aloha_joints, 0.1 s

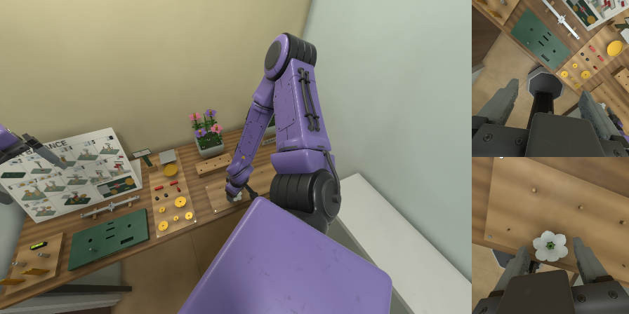R joints 136 46 -12 138 37 30 -91, 284 -333 42, 9 -1 -100, -4 -100 0, 68. L joints 141 -7 29 62 16 -96 58, 565 38 405, 0 0 -100, 0 -100 0, 94. Torso joints 828. Base. Head -55 52. Camera 93 -61 729, 35 -50 -79, -82 -58 0
[2.462, -0.126, 0.503, 1.086, 0.286, -1.679, 1.019, 1.00, 2.377, 0.800, -0.212, 2.402, 0.651, 0.523, -1.595, 0.73, 0.828, 0.000, 0.000, 0.000, -0.958, 0.911]

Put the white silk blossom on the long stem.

[2.463, -0.125, 0.503, 1.088, 0.285, -1.677, 1.018, 1.00, 2.295, 0.843, -0.163, 2.367, 0.592, 0.562, -1.580, 0.73, 0.828, 0.000, 0.000, 0.000, -0.956, 0.911]
